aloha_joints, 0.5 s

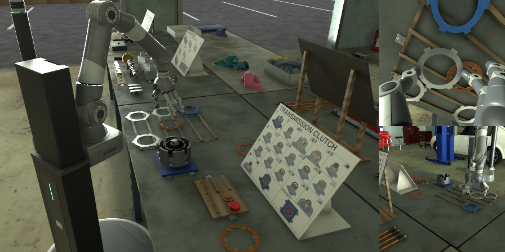R joints -11 16 -10 116 -13 57 79, 522 16 912, 0 -2 -100, -7 -100 2, 98, tips 0 -63 176, 30 107 170, 0 59 178, -30 107 170. Torso joints 672. Base. Camera -611 -1086 1601, 69 57 -45, 64 -77 0
[-0.194, 0.273, -0.169, 2.026, -0.224, 0.988, 1.381, 0.65, 0.000, -0.063, 0.176, 0.030, 0.107, 0.170, 0.000, 0.059, 0.178, -0.030, 0.107, 0.170, 0.672, 0.000, 0.000, 0.000]

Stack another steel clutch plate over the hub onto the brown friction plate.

[-0.070, 0.056, -0.259, 2.197, -0.284, 1.041, 1.175, 0.55, 0.000, -0.054, 0.177, 0.030, 0.095, 0.176, 0.000, 0.046, 0.178, -0.030, 0.095, 0.176, 0.672, 0.000, 0.000, 0.000]
